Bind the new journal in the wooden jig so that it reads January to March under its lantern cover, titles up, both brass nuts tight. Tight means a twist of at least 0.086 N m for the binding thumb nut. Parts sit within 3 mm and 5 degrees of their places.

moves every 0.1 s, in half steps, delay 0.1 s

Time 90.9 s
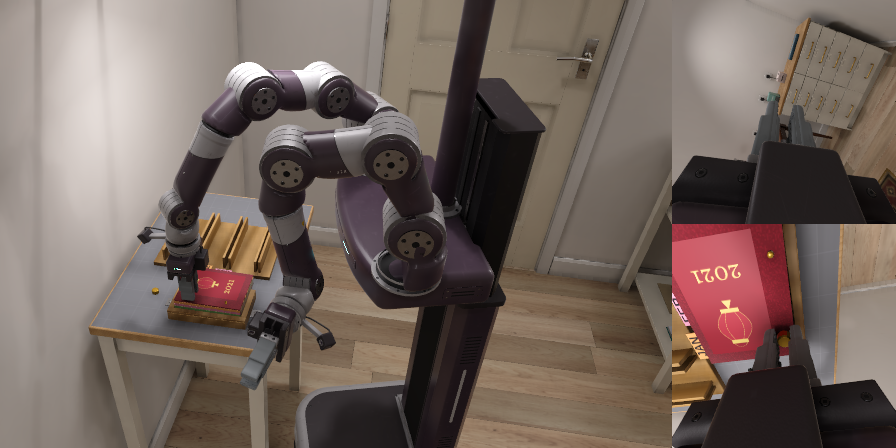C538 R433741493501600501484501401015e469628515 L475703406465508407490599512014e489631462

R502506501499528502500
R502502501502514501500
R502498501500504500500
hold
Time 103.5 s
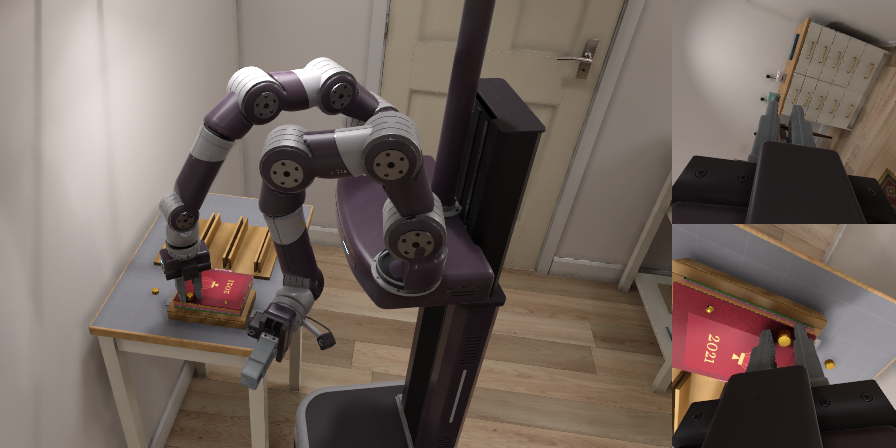C538 R433743493501600500420501439024e470630516 L475703406465508407490599512014e489631462

R502498501500386500500
R502498501500386500500
R502498501499386502500
R502498501499392502476
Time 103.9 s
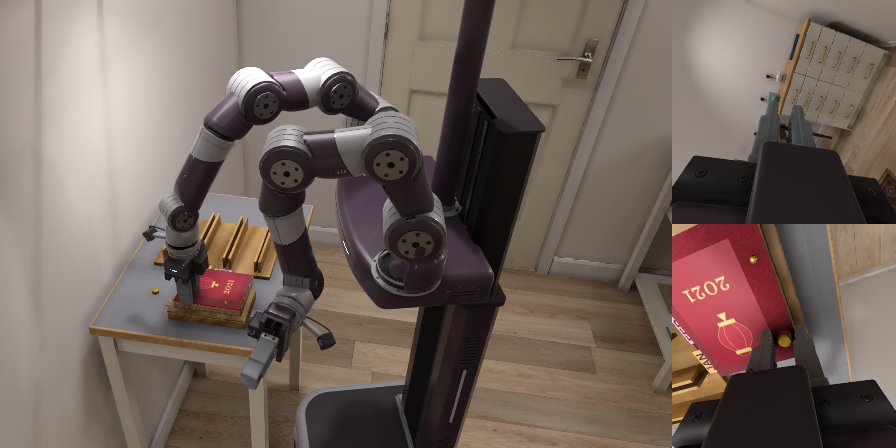C538 R433743493501600501491501400024e470630515 L475703406465508407490599512014e489631462

R501498503500430500500
hold
hold
hold
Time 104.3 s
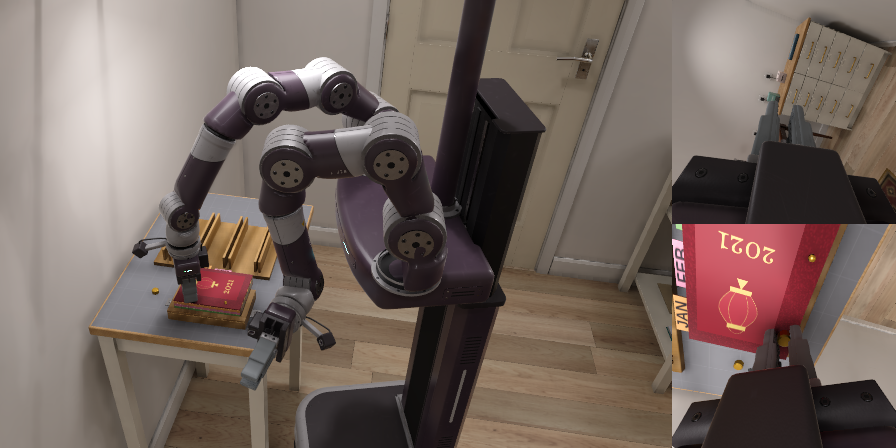C538 R433743493500600501532500405015e470630515 L476703406465508407490599512014e489631462

hold
hold
R502500501500546500500
R502500501500592500500
R502500501500614500500
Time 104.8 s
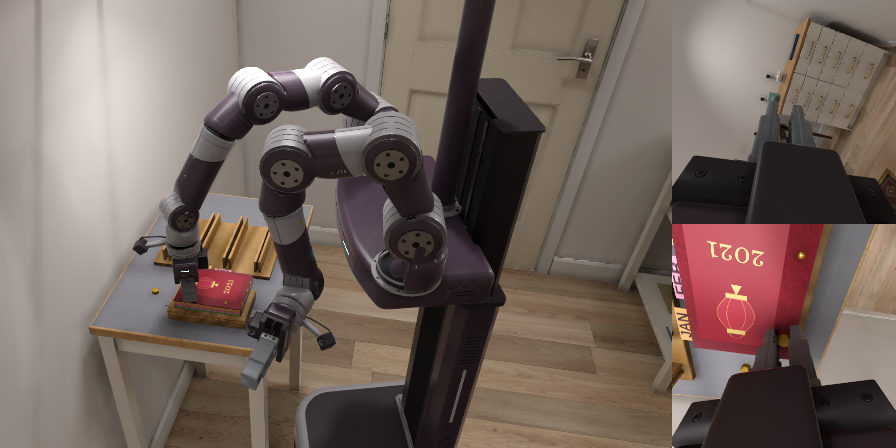C538 R433743493500600501501501400015e470630515 L476703406465508407490599512014e489631462

R502500501500616500500
R502500501500614500500
R502500501500614500500
R502500501500614500500
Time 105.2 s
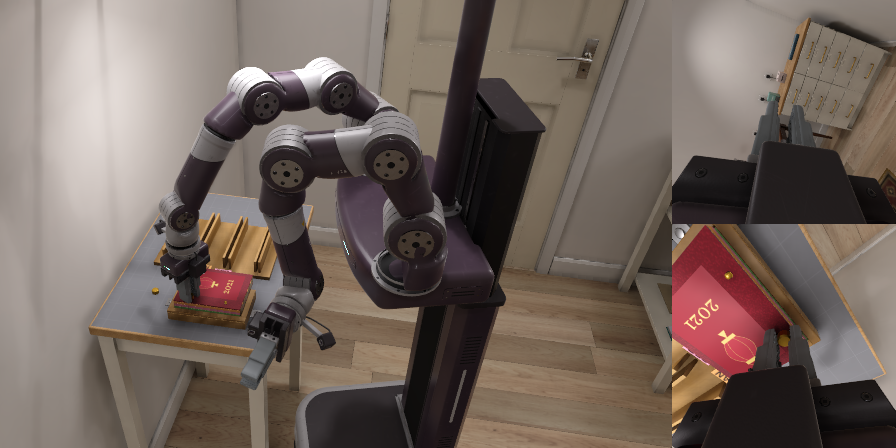C538 R433743493501600500427501432015e470630515 L476703406465508407490599512014e489631462

R502500501500616500500
R502500501500616500500
R502500501500616500500
R501500503500614500500
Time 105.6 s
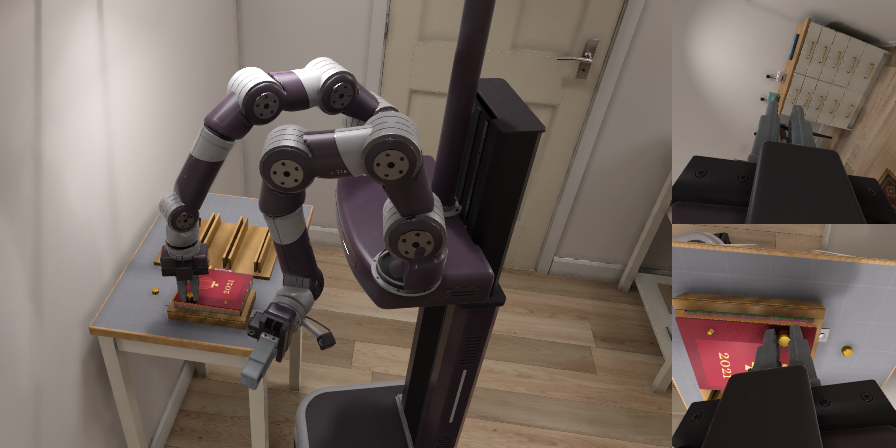C538 R433743493501600500400501509015e470630516 L475703406465508407490599512014e489631462

R501500503500614500500
R502500501500614500500
R502500501500616500500
R502500501500616500500
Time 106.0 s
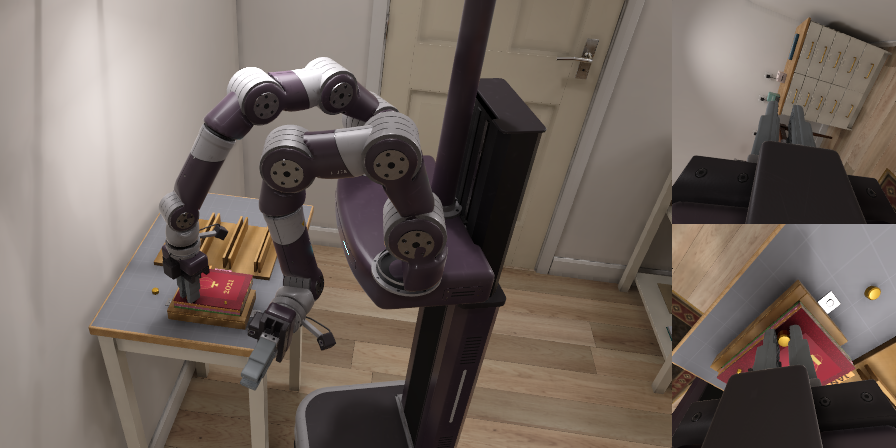C538 R433743493501600500439500580015e470630516 L476703406465508407490599512014e489631462

R502500501500614500500
R502500501500614500500
R502500501500616500500
R502500501500616500500
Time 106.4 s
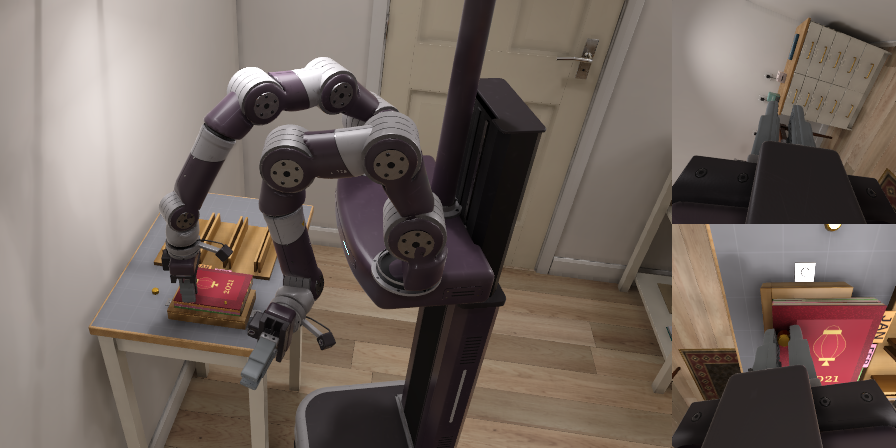C538 R433743493500600500518500598015e470630516 L476703406465508407490599512014e489631462

R502500501500616500500
R502500501500614500500
R502500501500614500500
R502500501500616500500
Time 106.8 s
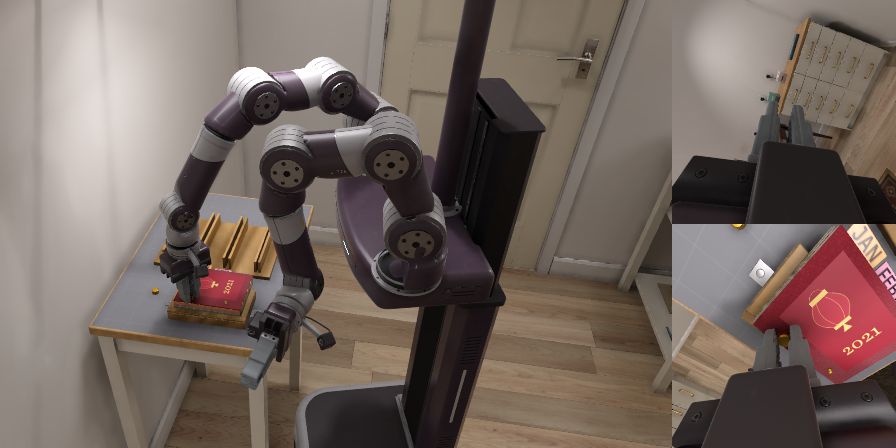C538 R433743493500600500585500553015e470630516 L476703406465508407490599512014e489631462

R502500501500616500500
R502500501500614500500
R502500501500614500500
R502500501500614500500
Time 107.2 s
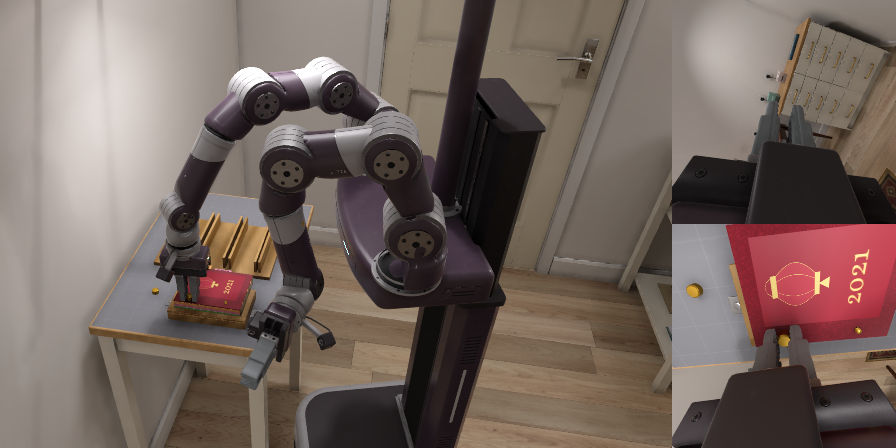C538 R433743493500600500596500473015e470631516 L476703406465508407490599512014e489631462

R502500501500608500510
R502500501500570500509
R502498501500518500500
R501496503500458500500
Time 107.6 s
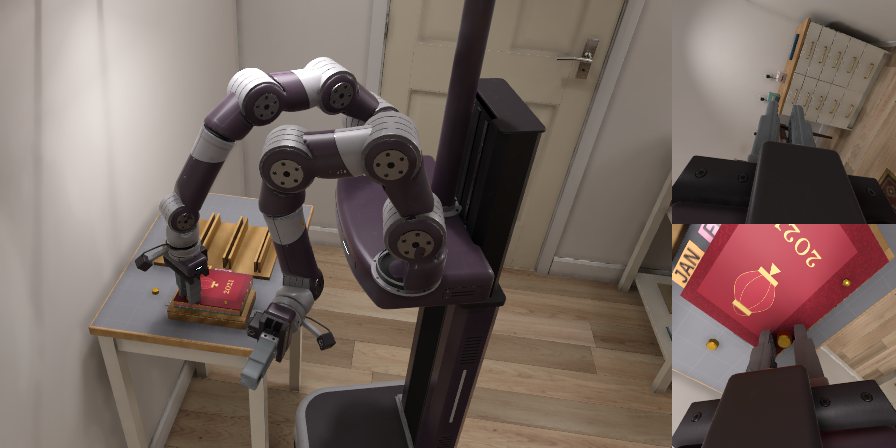C538 R433743493501600501572500430024e470631515 L475703406465508407490599512014e489631462

R501496503500412500500
R502498501500388500500
R502500501498384499500
R502500501498384499500
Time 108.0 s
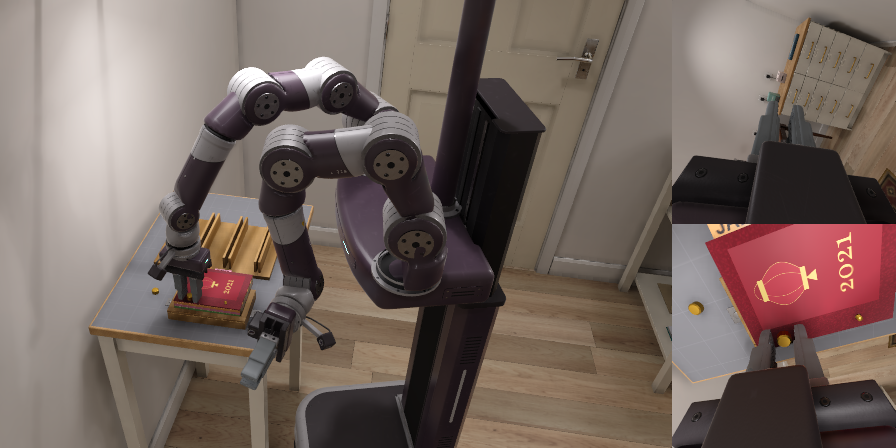C538 R433743493501600501600499495024e470631516 L476703406465508407490599512014e489631462

R501498503500386500500
R502496501499384502500
R502498501500384500500
R502498501500384500500
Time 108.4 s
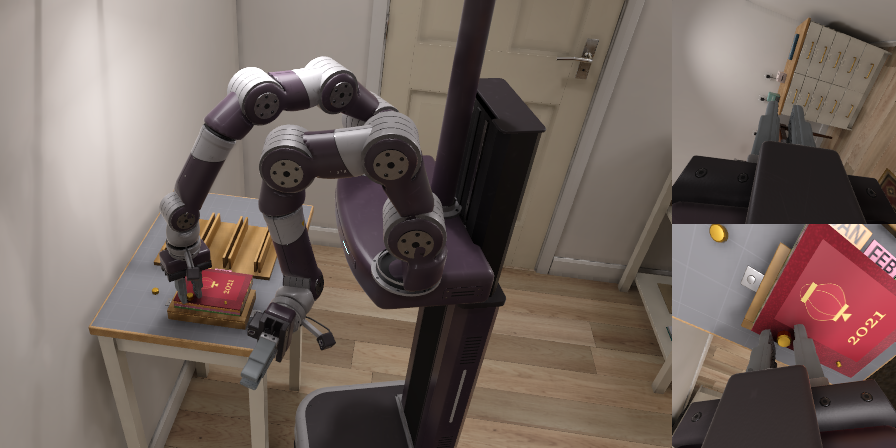C538 R433743493500600500571500570024e470630516 L476703406465508407490599512014e489631462

R502498501500386500500
R502498501500386500500
R501498503500386500500
R501498503500384500500
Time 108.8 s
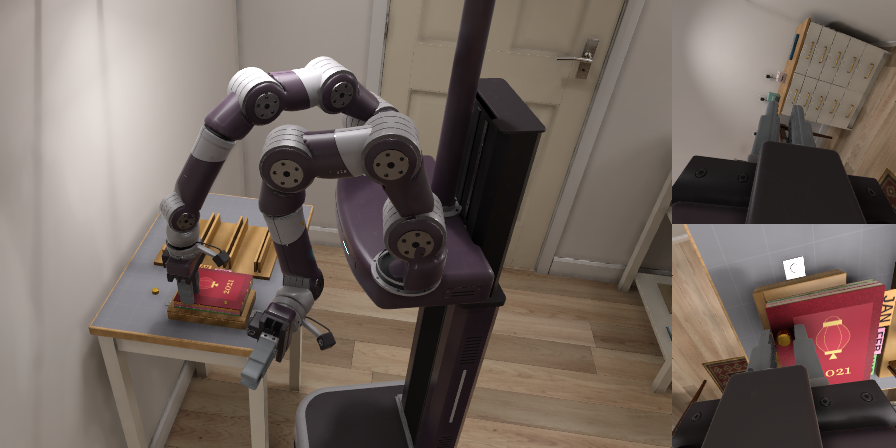C538 R433743493500600500496500600024e470630516 L475703406465508407490599512014e489631462

R502498501500384500500
R502498501500384500500
R502498501500386500500
R502498501500386500500
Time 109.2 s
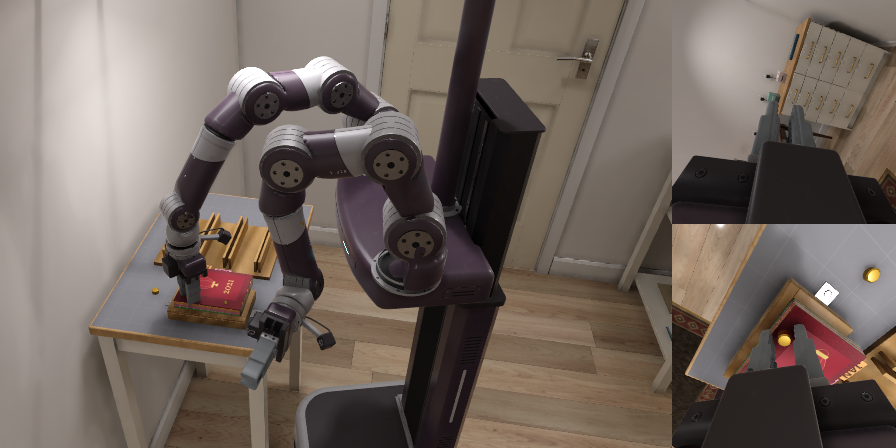C538 R433743493501600500423500564024e470630516 L475703406465508407490599512014e489631462

R502500501500386500500
R501500503500384500500
R499498502499386502500
R500498500499386502500
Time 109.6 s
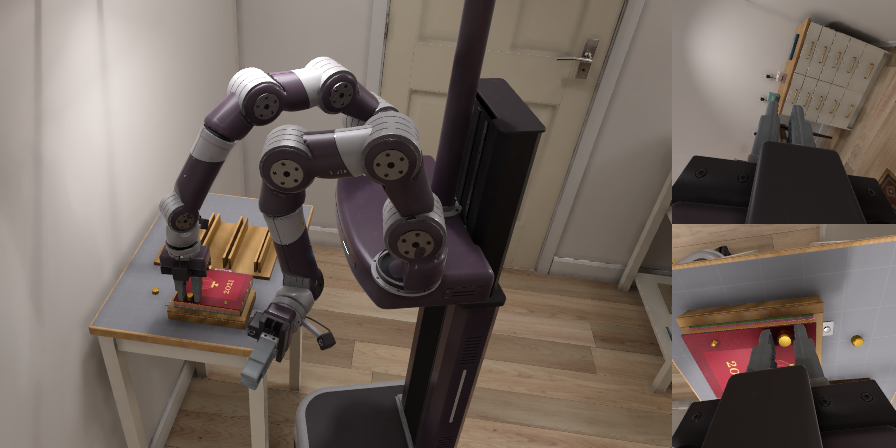C538 R433743493501600500401501486024e470631516 L475703406465508407490599512014e489631462

R502498501500386500500
R504498501500384500500
R502498501500384500500
R502498501499384502500
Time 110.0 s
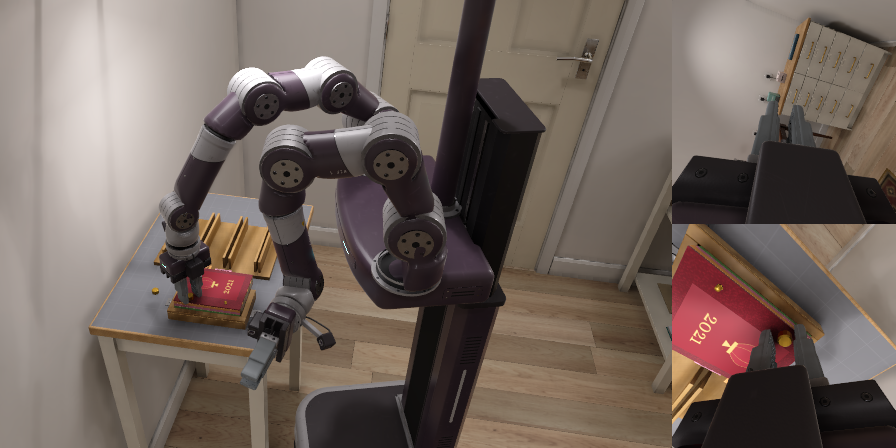C538 R433743493501600500444501417024e470631516 L475703406465508407490599512014e489631462

R502498501499386502500
R501498503500386500500
R501498503500392500476
R502498501500430500500
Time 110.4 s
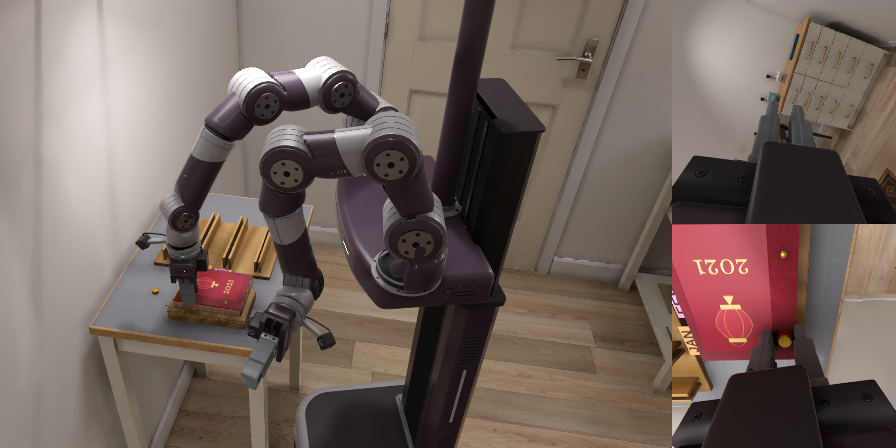C538 R433743493501600500521500402015e470631516 L476703406465508407490599512014e489631462

hold
hold
hold
R501498503500546500500
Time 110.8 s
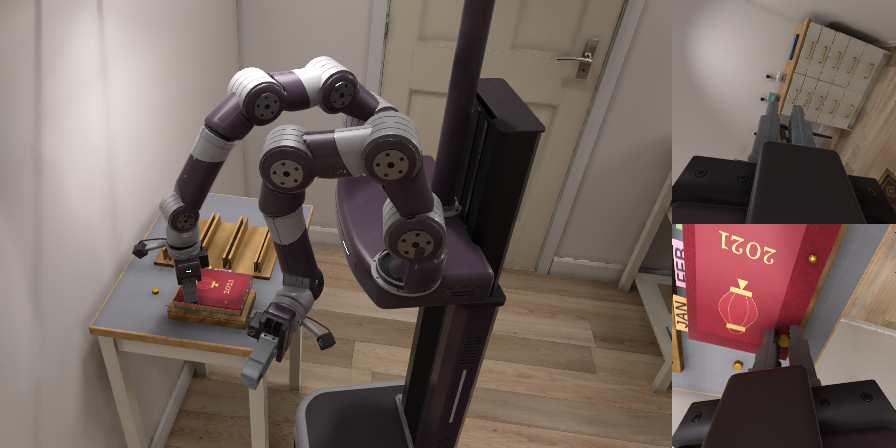C538 R433743493501600501532500405015e470631516 L475703406465508407490599512014e489631462

R501498503500592500500
R502498501500614500500
R502498501500614500500
R502498501500616500500
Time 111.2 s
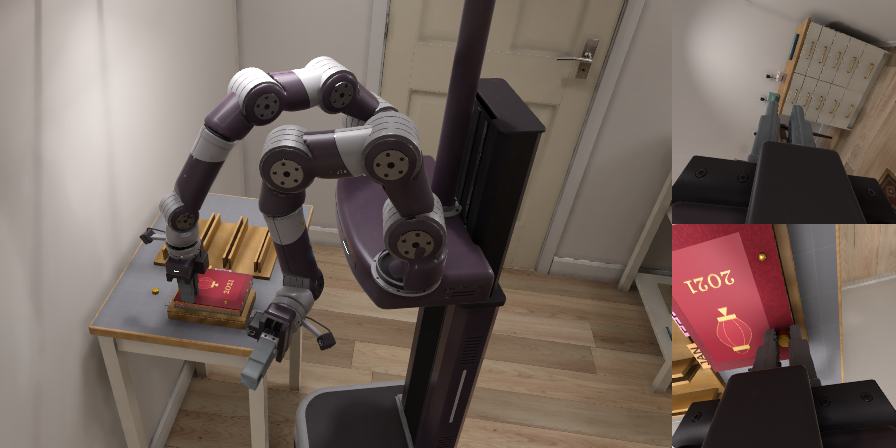C538 R433743493501600500461501408015e470631516 L475703406465508407490599512014e489631462

R502498501500616500500
R502498501500616500500
R502498501500616500500
R502498501500616500500
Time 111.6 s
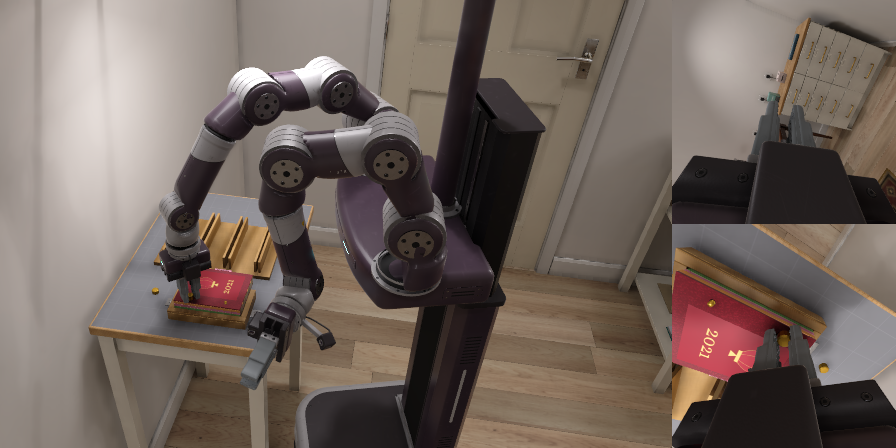C538 R433743493501600500405501468015e470631516 L475703406465508407490599512014e489631462

R502498501500614500500
R502498501500614500500
R502498501500614500500
R502498501500616500500
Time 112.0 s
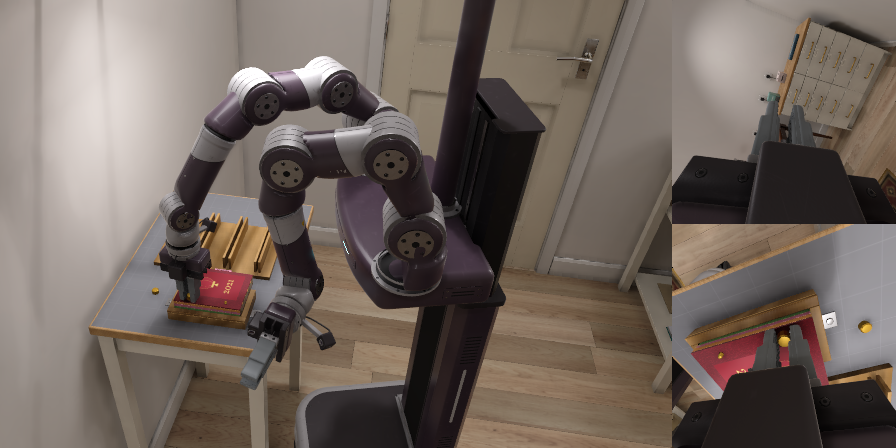C538 R433743493500600500412500548015e470631516 L475703406465508407490599512014e489631462

R502498501500616500500
R502498501500616500500
R502498501500614500500
R502498501500614500500
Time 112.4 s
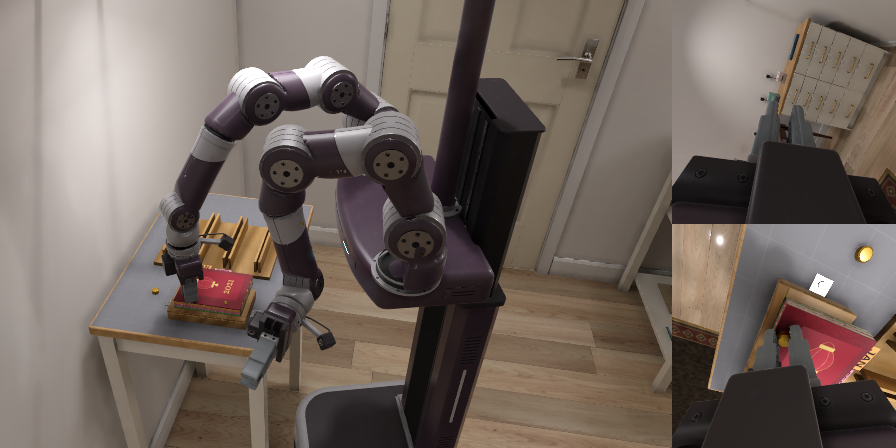C538 R433743493500600500477500597015e470631516 L475703406465508407490599512014e489631462

R502498501500614500500
R502498501500616500500
R502498501500616500500
R502498501500614500500
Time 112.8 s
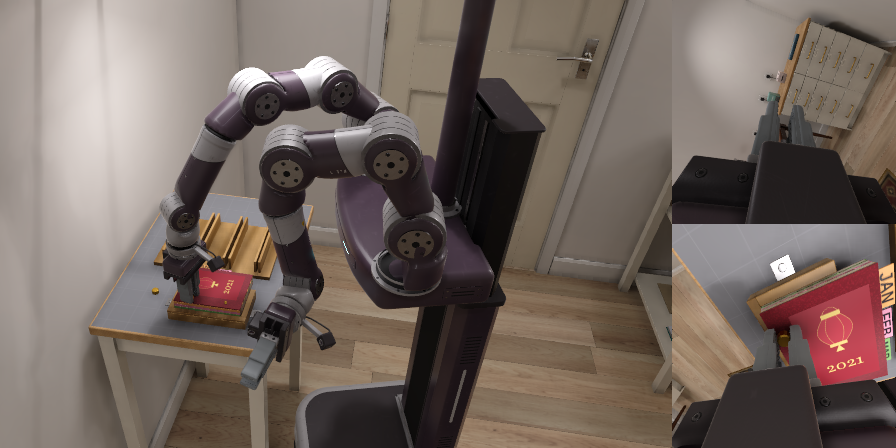C538 R433743493500600500556500583015e470631516 L475703406465508407490599512014e489631462

R502498501500614500500
R502498501500614500500
R502498501500616500500
R502498501500616500500
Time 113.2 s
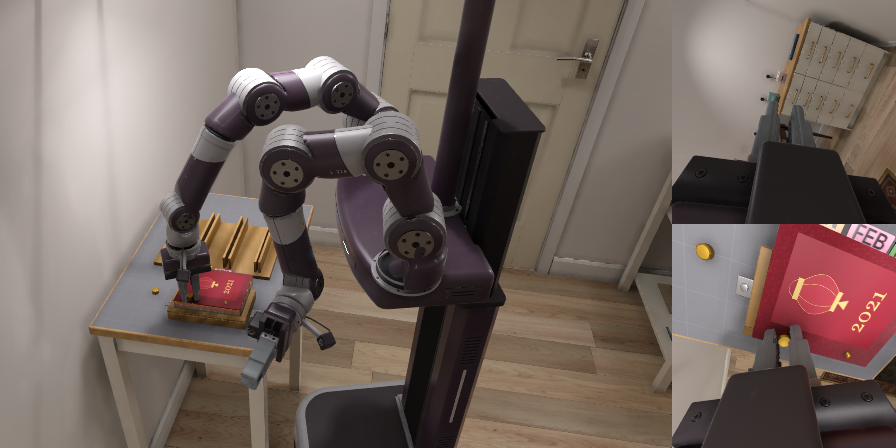C538 R433743493500600501599500515015e470631516 L475703406465508407490599512014e489631462

R502498501498616499500
R502498501498616499500
R502498501500608500510
R502498501500568500509
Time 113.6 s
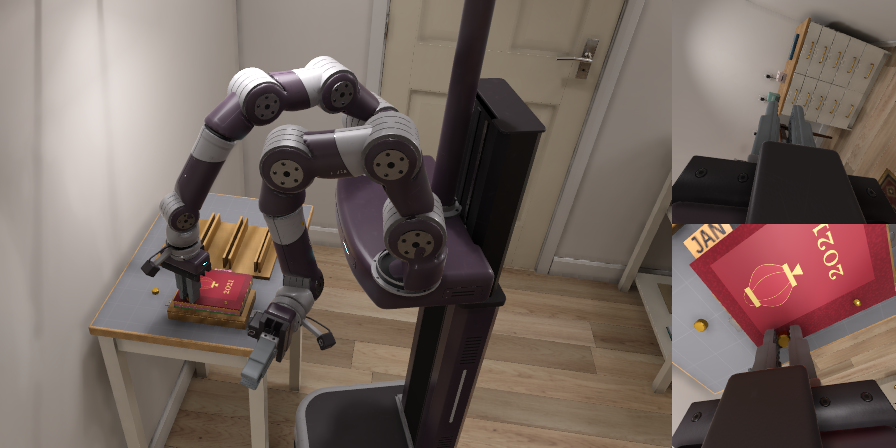C538 R433743493500600500578500438015e470631516 L475703406465508407490599512014e489631462

R502498501500526500500
hold
hold
hold
R501500503500492500500
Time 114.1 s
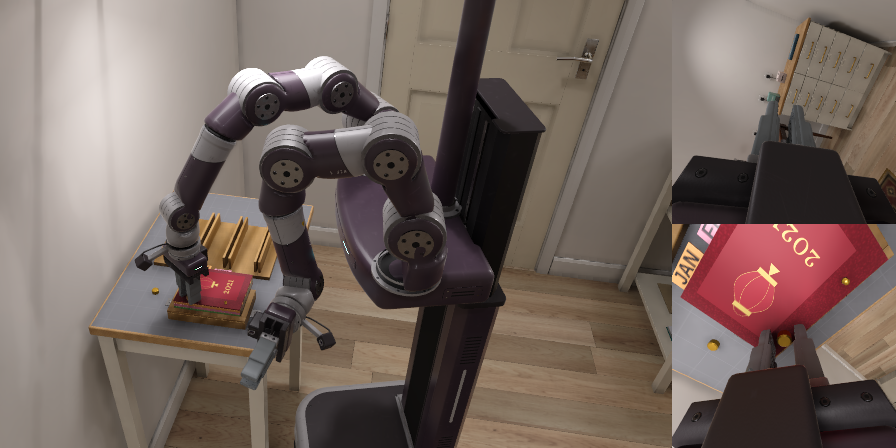C538 R433743493500600500571500429024e470631516 L475703406465508407490599512014e489631462

R501498503500456500500
R502498501500414500500
R502498501500392500500
R502498501500388500500
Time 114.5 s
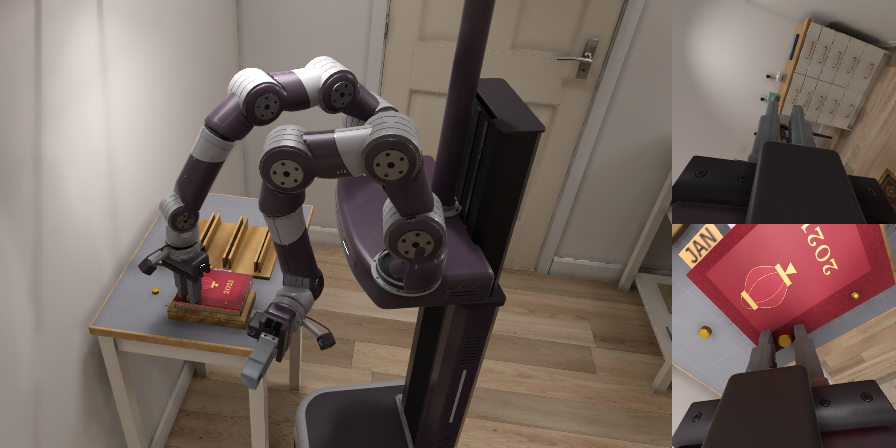C538 R433743493500600501593500463024e470631516 L475703406465508407490599512014e489631462

R502498501500388500500
R502498501498390499500
R501498503498390499500
R501498503500388500500
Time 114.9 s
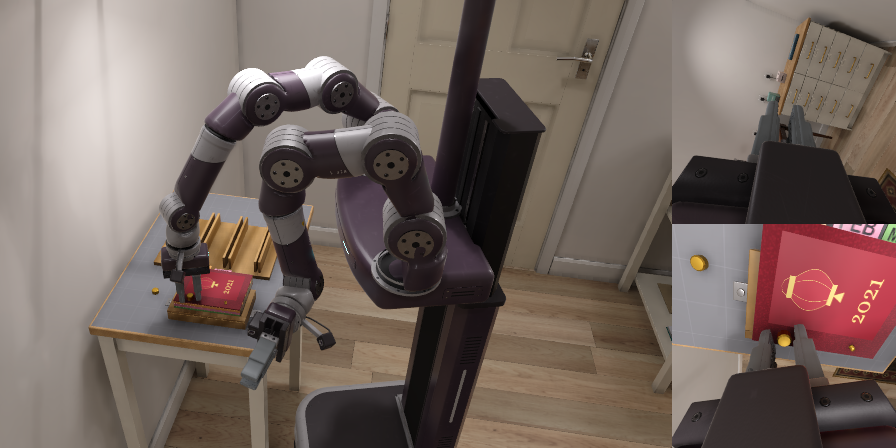C538 R433743493501600500591499541024e470631516 L475703406465508407490599512014e489631462

R502498501500388500500
R502498501500388500500
R502498501500388500500
R502498501500388500500
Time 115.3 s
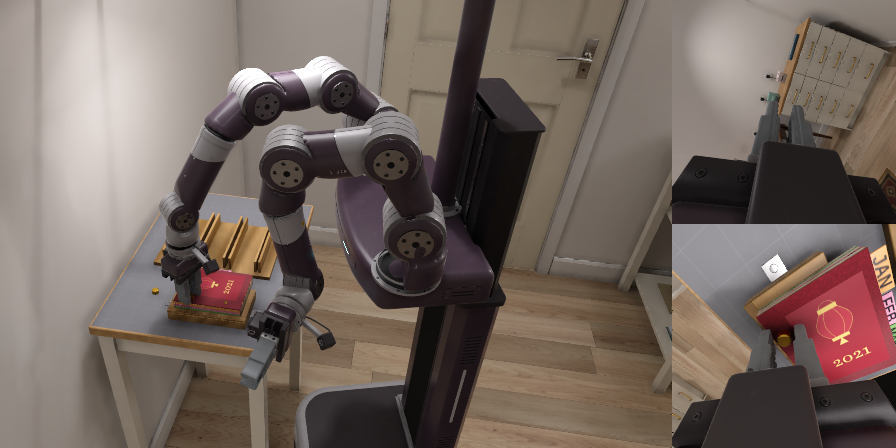C538 R433743493501600500533500595024e470631516 L475703406465508407490599512014e489631462

R502498501500390500500
R501498503500388500500
R501498503500388500500
R502498501500388500500
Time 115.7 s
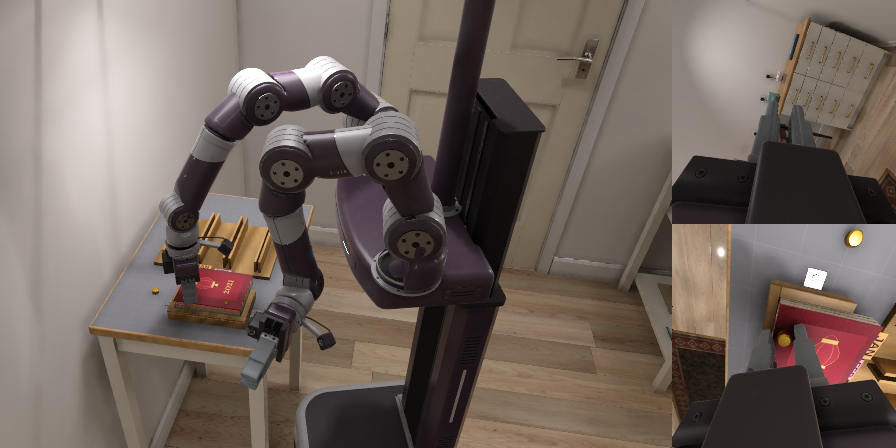C538 R433743493501600500454500589024e470631516 L475703406465508407490599512014e489631462

R502500501500390500500
R502500501500388500500
R502498501499390502500
R502498501499390502500
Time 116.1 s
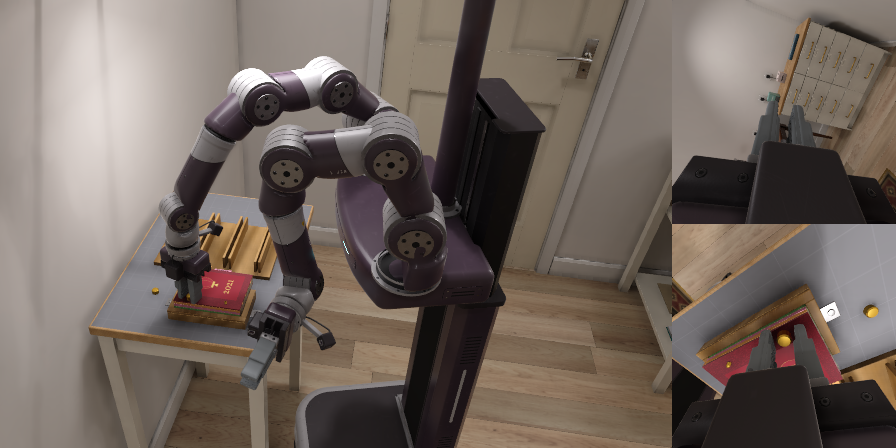C538 R433743493501600500404501529024e470631516 L475703406465508407490599512014e489631462

R502498501500388500500
R501498503500388500500
R501498503500388500500
R502498501500396500476
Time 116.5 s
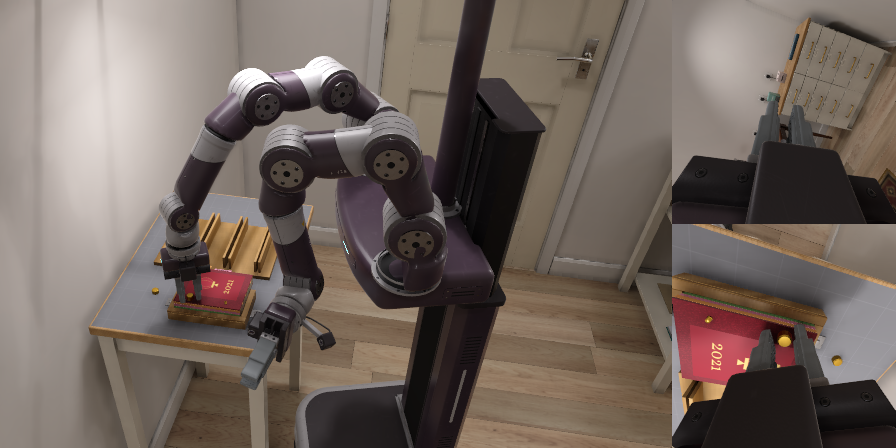C538 R433743493501600500413501451024e470631516 L475703406465508407490599512014e489631462

R502498501500434500500
R502498501499474502500
hold
hold
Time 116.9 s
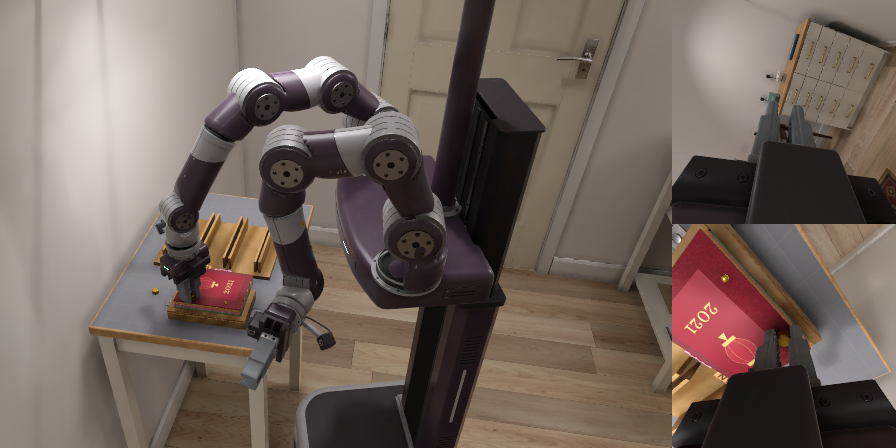C538 R433743493500600500439500420015e470631516 L475703406465508407490599512014e489631462

R502498501500502500500
hold
hold
R502498501500542500500
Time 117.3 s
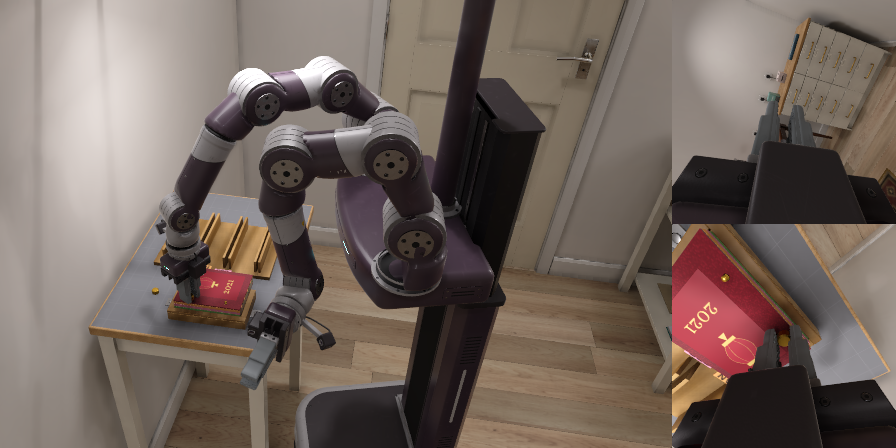C538 R433743493500600500439501421015e470631516 L475703406465508407490599512014e489631462

R502498501500582500500
R502498501500600500500
R502498501500600500500
R502498501500602500500
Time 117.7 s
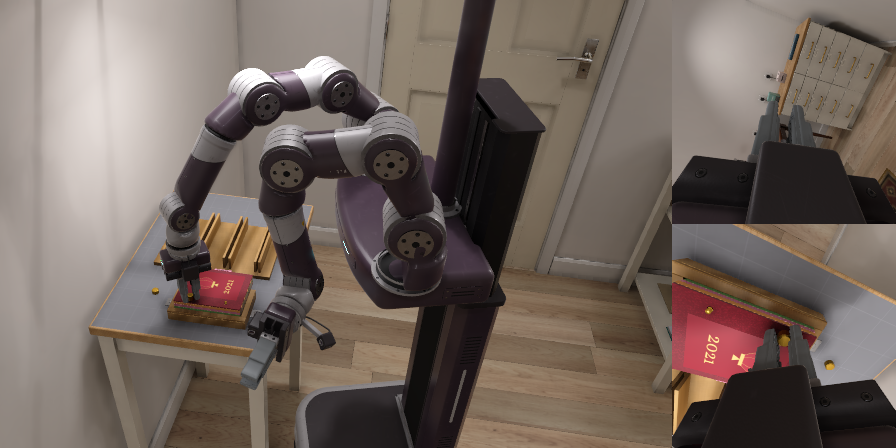C538 R433743493500600500404500474015e470631516 L475703406465508407490599512014e489631462

R502498501500602500500
R502498501500600500500
R501498503500602500500
R501498503500602500500
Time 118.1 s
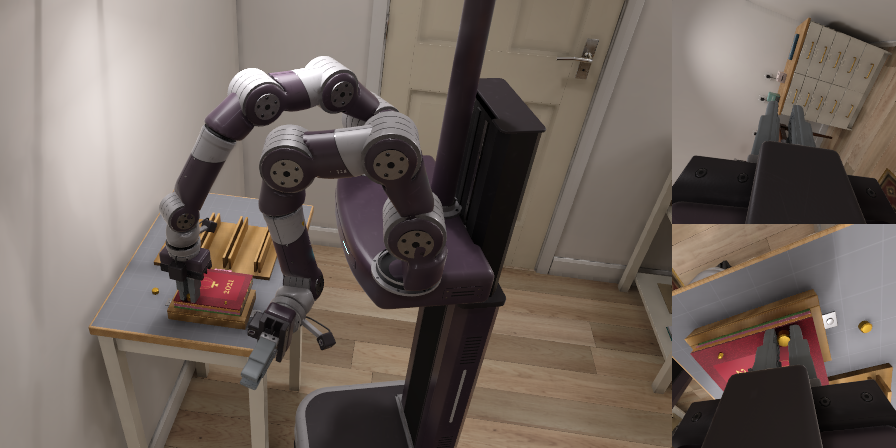C538 R433743493500600500411500546015e470631516 L475703406465508407490599512014e489631462

R502498501500602500500
R502498501500602500500
R502498501500600500500
R502498501500600500500
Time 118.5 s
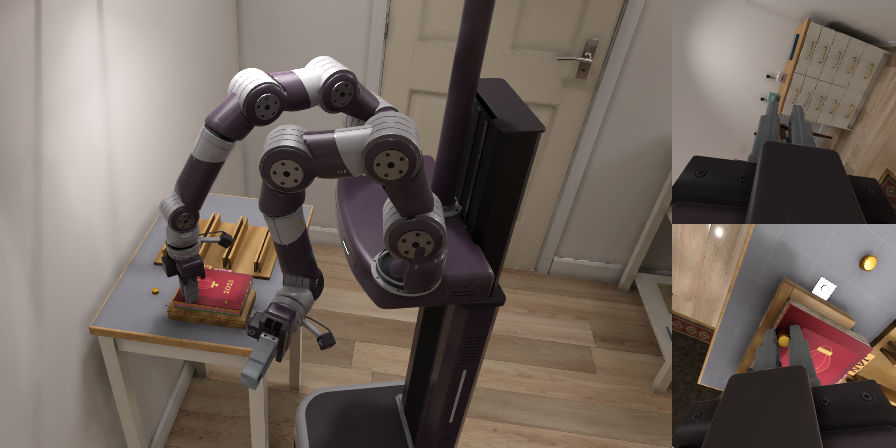C538 R433743493501600500465500594015e470631516 L475703406465508407490599512014e489631462

R502498501500602500500
R502498501500602500500
R502498501500598500500
R502498501500582500500
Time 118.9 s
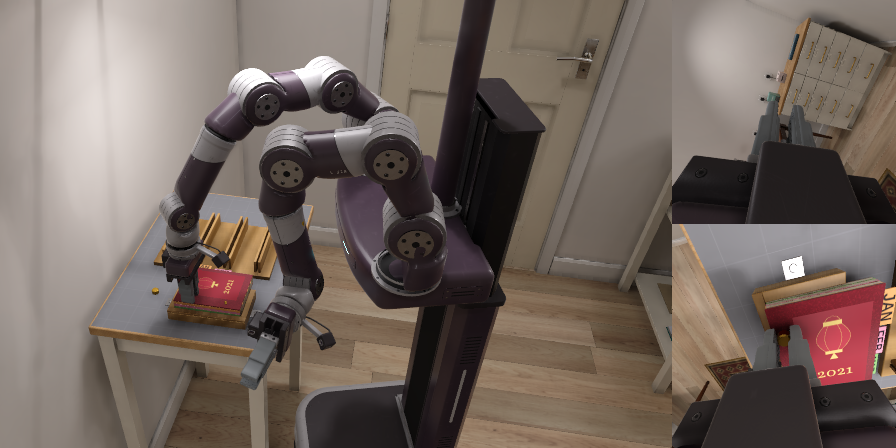C538 R433743493501600500535499594015e470631516 L475703406465508407490599512014e489631462

R502498501500564500500
R502498501500554500500
R502498501500550500500
R501498503500538500500
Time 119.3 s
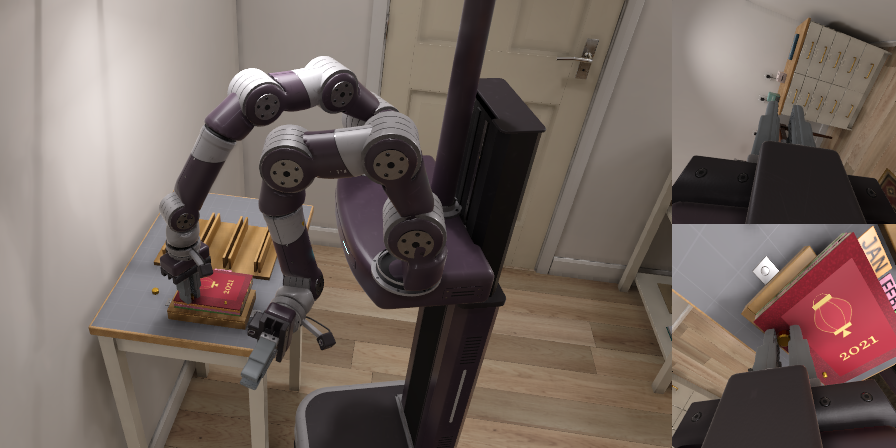C538 R433743493501600500571499571015e470631516 L475703406465508407490599512014e489631462

R501498503500526500500
R502498501500520500500
R502498501500498500500
hold
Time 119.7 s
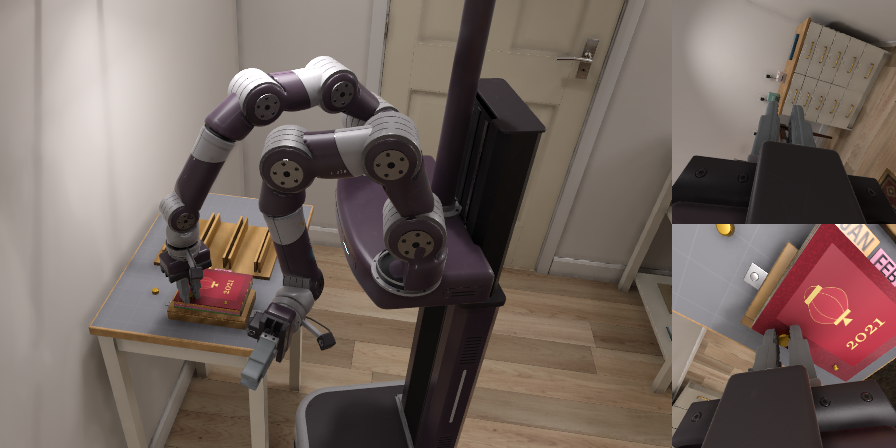C538 R433743493500600500579499562015e470631516 L475703406465508407490599512014e489631462

hold
hold
hold
R501498503500530500500
R501498503500562500500
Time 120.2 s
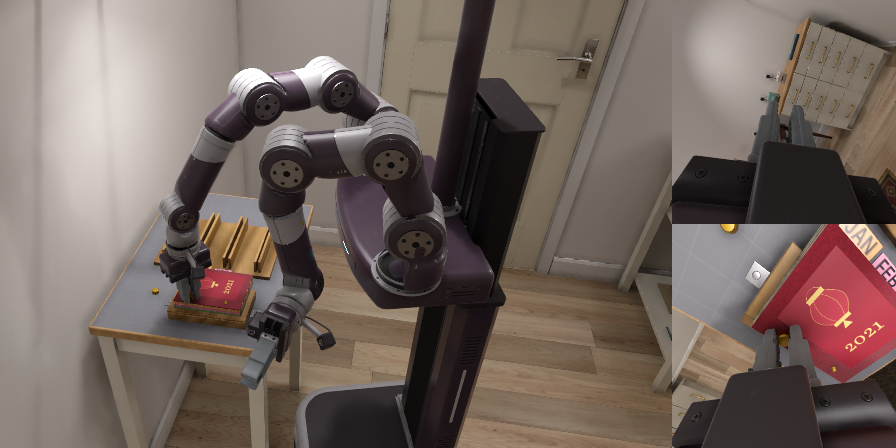C538 R433743493501600500582499558015e470631516 L475703406465508407490599512014e489631462

R501498503500578500500
R502498501500576500500
R502498501500562500500
R502498501500546500500
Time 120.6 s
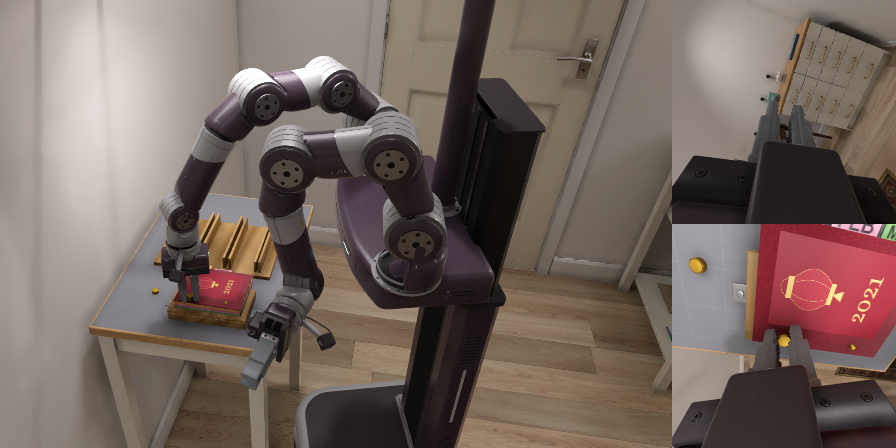C538 R433743493501600500599499511015e470631516 L475703406465508407490599512014e489631462

R502498501500526500500
hold
hold
R502498501500502500510
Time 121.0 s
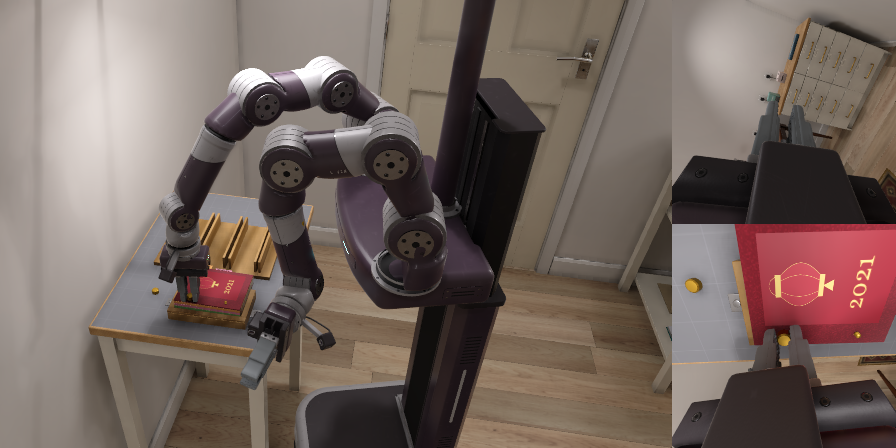C538 R433743493501600500600499500015e470631516 L475703406465508407490599512014e489631462

R502498501500502500509
hold
hold
R502498501499492502500
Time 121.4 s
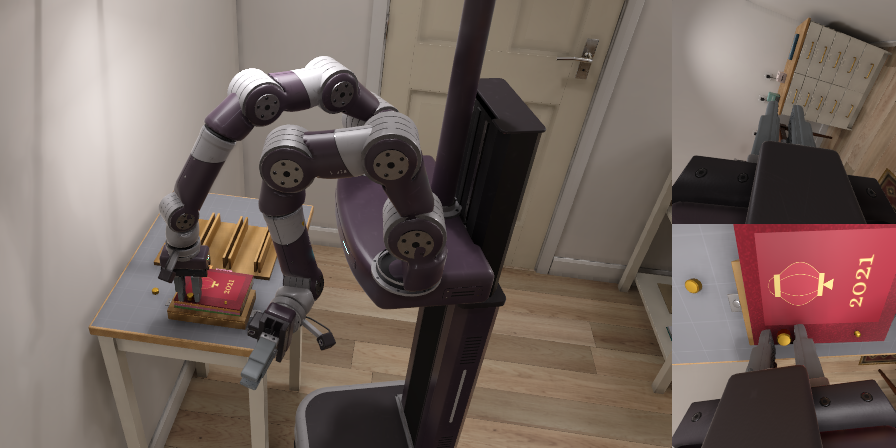C538 R433743493501600500600499499024e470631516 L475703406465508407490599512014e489631462

R502498501499458502500
R502498501500422500500
R501498503500404500500
R501498503500400500500
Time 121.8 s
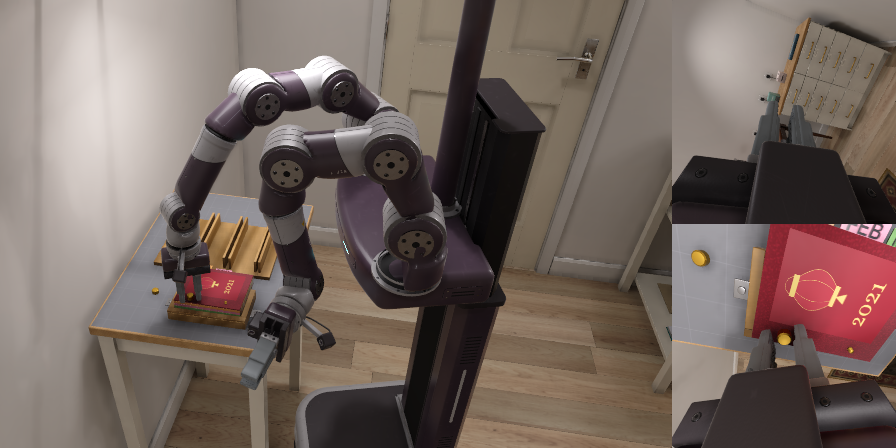C538 R433743493500600500590500544024e470631516 L476703406465508407490599512014e489631462

R502498501500398500500
R502498501500398500500
R502498501500400500500
R501494503500406500510
